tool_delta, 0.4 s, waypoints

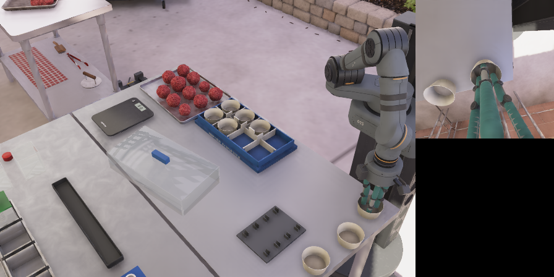R 465 1059 859, 0 100 1, 37 -1 93, 29. Base. Camera 1092, -3 66 75, 100 5 0

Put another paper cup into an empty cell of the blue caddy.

R500500493501500500510
